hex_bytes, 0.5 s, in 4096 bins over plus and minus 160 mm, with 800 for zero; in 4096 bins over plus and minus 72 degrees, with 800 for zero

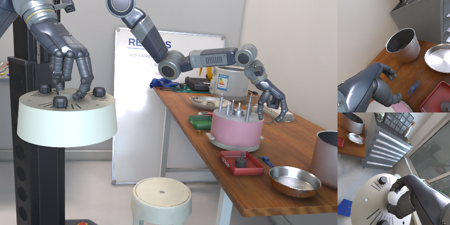R -189 154 631, 0 100 0, 89 0 -45, 32, tips 14 23 124, 24 69 125, 7 71 125, -10 43 56, -22 42 51. L 387 296 1072, 0 100 -1, -100 0 6, 43, tips 15 -17 125, 24 -76 126, 7 -76 125, -10 -40 66, -21 -39 60. Base. Camera 460, 2 28 96, 100 -9 0

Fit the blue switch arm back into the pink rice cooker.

800800800800800800D3A8008008008008008008008008008008008008008008008A5794CEC8037FA66A8B2800800800800800800800800800800800800800800800800800800
